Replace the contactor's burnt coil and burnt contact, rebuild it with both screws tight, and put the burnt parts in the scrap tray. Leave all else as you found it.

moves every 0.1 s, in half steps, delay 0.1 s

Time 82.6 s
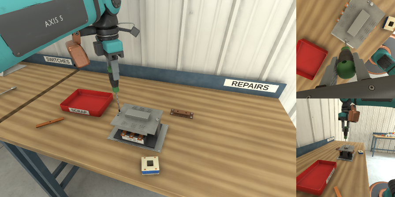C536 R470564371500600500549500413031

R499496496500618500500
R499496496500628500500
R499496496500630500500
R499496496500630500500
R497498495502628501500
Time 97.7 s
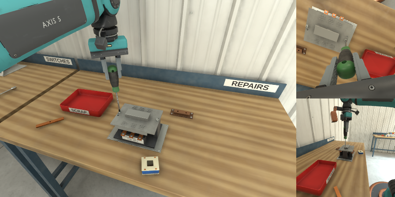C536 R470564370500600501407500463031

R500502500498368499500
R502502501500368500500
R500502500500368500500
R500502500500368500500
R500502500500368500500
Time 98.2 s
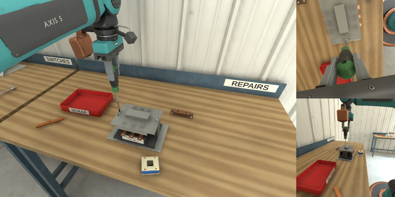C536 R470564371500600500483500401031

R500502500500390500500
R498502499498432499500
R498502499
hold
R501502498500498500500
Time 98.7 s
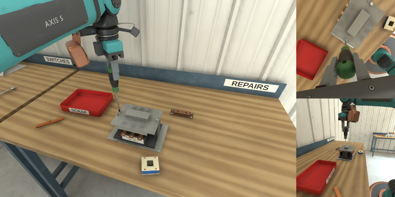C536 R470564371500600500551500414031

hold
hold
R499494497
R499486497500508500500
R499484496500544500500
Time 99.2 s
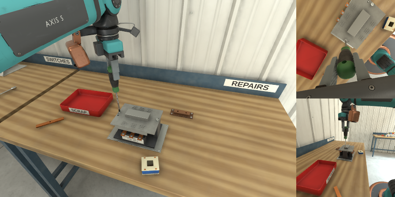C536 R470564371500600500551500414031

R499490496500588500500
R499496496500618500500
R499498496500628500500
R499496496500630500500
R499496496500630500500
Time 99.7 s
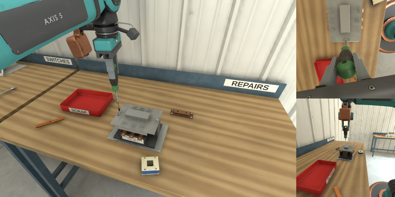C536 R470563371500600500479499402031

R497498497501630498500
R497498497501628498500
R497498497501628498500
R497496497502630501500
R497498497502630501500
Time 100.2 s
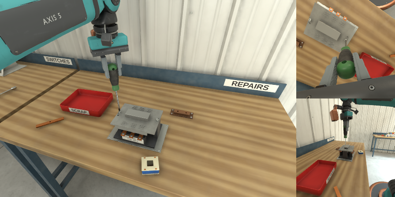C536 R470563370500600499406500466031

R497496497500630500500
R496498499500628500500
R496496499500630500500
R496498499501630498500
R498496499501630498500
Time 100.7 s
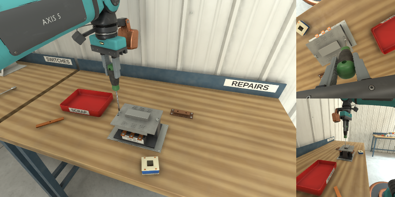C536 R469563370499600500422499563031

R497498501500628500500
R497498501500630500500
R500498500500630500500
R500496500498630499500
R500496500500630500500
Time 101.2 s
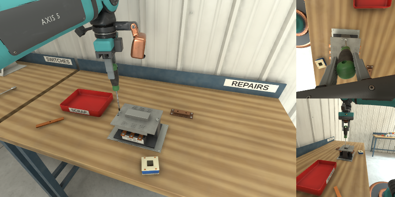C536 R469563371500600500513500599031

R500498500499630502500
R500498500500630500500
R502498501500626500500
R500504500500592500500
R501512498
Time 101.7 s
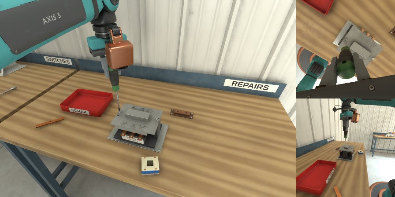C536 R469563371501600500590499543031

R499512497499478502500
R499506497500422500500
R497502497500384500500
R497502497500372500500
R497502495500370500500
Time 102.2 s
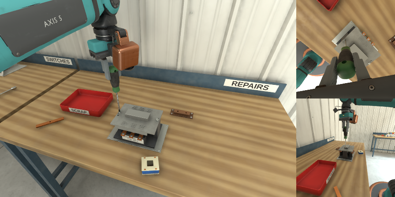C536 R469564371500600500569500572031

R497502495500368500500
R497502495500368500500
R499502496500368500500
R499502496500368500500
R499502496499368502500
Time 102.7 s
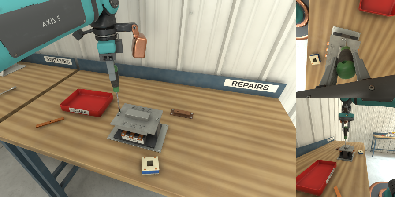C536 R469564371500600500474500597031

R500502494500370500500
R502502494500370500500
R502502494500368500500
R503502497498368499500
R503502499498368499500
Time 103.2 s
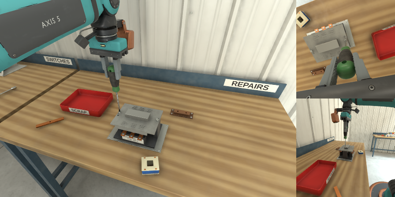C536 R469564370500600501404500529031

R503502499498370499500
R503502499498368499500
R503502499500368500500
R503502499500368500500
R503502499500370500500
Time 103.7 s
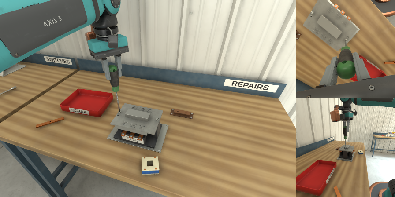C536 R470564370500600500426500433031

R500502500498370499500
R500502500498368499500
R500502500498368499500
R500502500500368500500
R500496500500398500500
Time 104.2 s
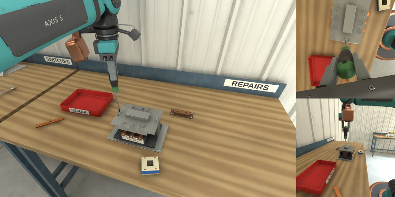C536 R470564371500600500518500402031

R498488499500442500500
R499486497500506500500
R499486496501568498500
R499492496501610498500
R499496496500626500500
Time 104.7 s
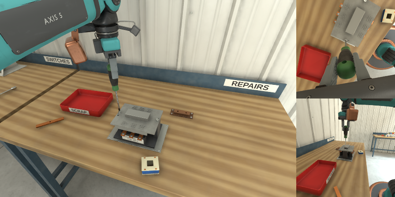C536 R470563371500600500527500404031

R499498496500628500500
R499498496502628501500
R497498495502630501500
R497498495502630501500
R497498497500630500500
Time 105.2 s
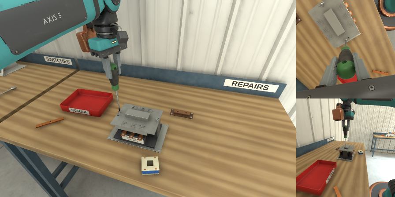C536 R470563370500600500433500426031

R497496497500630500500
R496496499500628500500
R497496497500628500500
R496498499500630500500
R496498499501630498500
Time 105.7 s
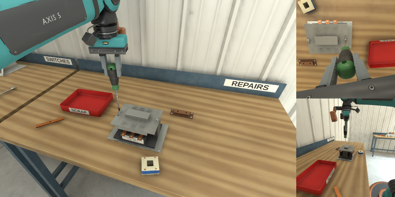C536 R470562370499600500402499518031

R496498499501630498500
R498496499500630500500
R498498499500630500500
R497498501500630500500
R497498501498628499500
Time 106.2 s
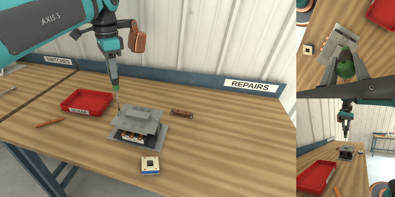C536 R469563371500600500465500594031

R500496500500628500500
R500496500500630500500
R500498500500630500500
R500498500500630500500
R502498501500630500500
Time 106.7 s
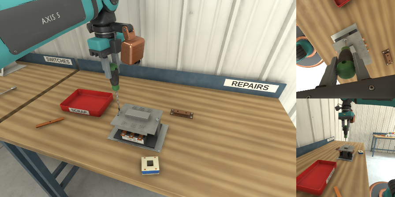C536 R469563371500600500561500579031

R502500501500610500500
R501508498500566500500
R499514497499526502500
hold
hold
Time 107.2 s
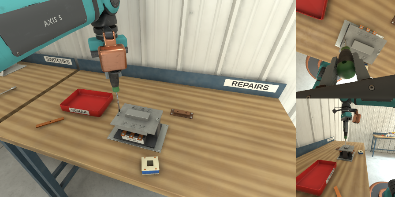C536 R469564371500600500595500531031

hold
R499502497499454502500
R499502497500410500500
R497502497500376500500
R497502497500370500500
R497502497500368500500
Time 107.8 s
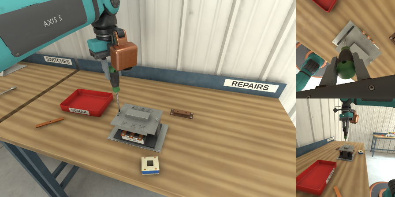C536 R469564371500600500574500568031

R497502495500368500500
R497502495500368500500
R497502495500368500500
R499502496499368502500
R499502496499368502500
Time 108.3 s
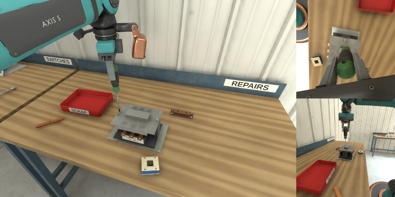C536 R469564371500600500481500598031

R502502494499368502500
R500502494500368500500
R502502494500368500500
R501502496498368499500
R503502499498368499500
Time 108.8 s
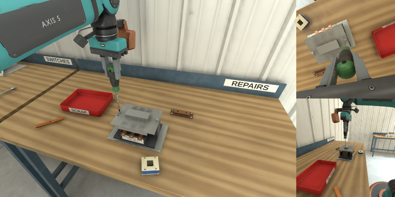C536 R469564370500600501406500535031

R503502499498368499500
R503502499499368502500
R503502499499370502500
R503502499500370500500
R500502500500368500500
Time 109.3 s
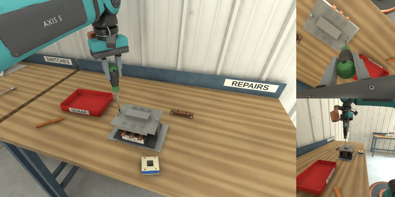C536 R470564370500600500421500438031

R500502500500368500500
R500502500498368499500
R500502500498368499500
R498502499500368500500
R498502499500368500500
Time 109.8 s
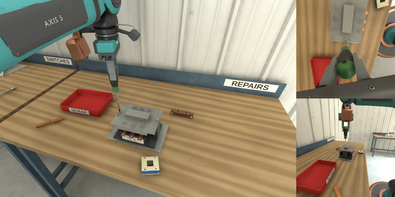C536 R470564371500600500511500401031

R497502501500368500500
R497502501500396500500
R498502499498440499500
hold
hold
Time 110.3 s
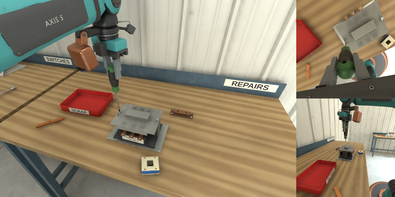C536 R470564371500600500582500443031

hold
R501492498500522500500
R501482498500540500500
R503476499500540500500
R506478500500526500500
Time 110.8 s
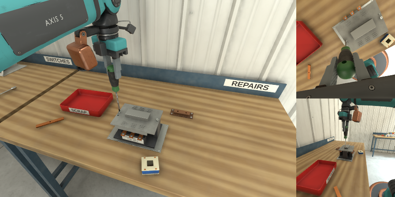C536 R470563371500600500576500435031

R521478511501532498500
R540476524501552498500
R563478538501582498500
R583486547503604499500
R594496553501618496500
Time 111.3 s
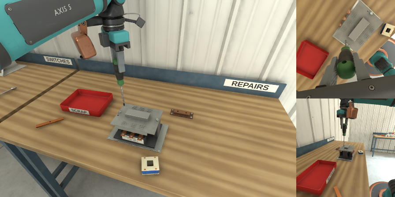C536 R476558375501600500548499412031

R598502554501622496500
R597510556499624496500
R598514554499624496500
R597520556499622496500
R596524553499622496500
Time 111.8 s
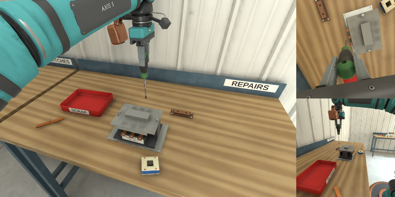C536 R498560388502600498456499410031

R595528555499622497500
R595530555497624497500
R593532555496624499500
R593534555496624499500
R593536555498624499500
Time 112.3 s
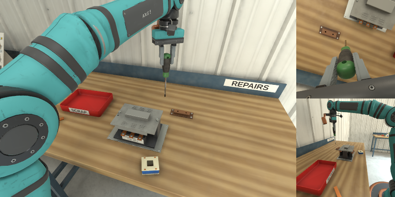C536 R521566401500600494401499485031

R593536557496622499500
R593536557496622499500
R592534558497622501500
R592532558497624501500
R592532558499624502500
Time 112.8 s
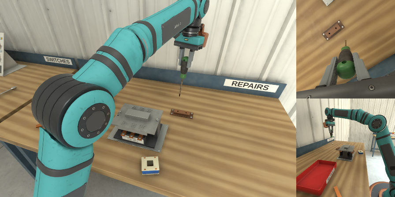C536 R542575414494600495432500573031

R588532557499620502500
R583530553499610502500
R564522541499586502500
R545516528499560502500
R521512513500532500500
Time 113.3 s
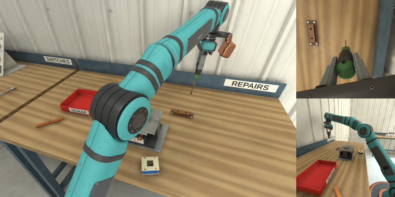C536 R562583427490599501514500599031

R507512504
R505518497501504498500
R510524495
R527526488
R545522486499500497500
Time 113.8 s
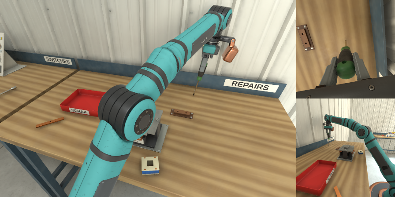C536 R566587428490599503528500596031

R560522480
R568532479498500493500
R570540479498500493500
R566544480498500493500
R561550482497500495500
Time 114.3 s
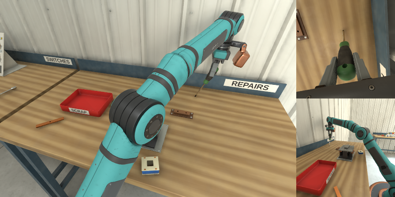C536 R579592424492600503529499596032

R556556483497500495500
R553554482498500493500
R550554483498500493500
R545560486498500493500
R541566486498500493500
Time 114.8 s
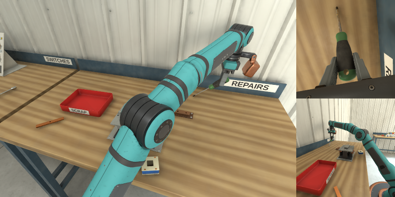C536 R592604421494600502529500596032

R534568488498500493500
R527568490498500493500
R520566492
R515564492498500493500
R510552495
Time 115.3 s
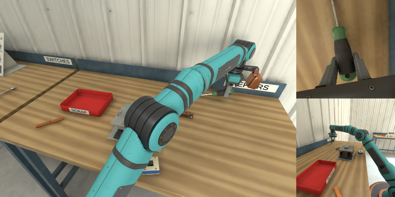C536 R600619418497600501529500596032

R506536496
hold
R501506498
hold
hold
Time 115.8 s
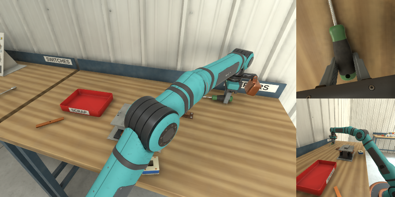C536 R602627418498600500529500596031

R499498497499500497525
hold
hold
hold
hold
hold
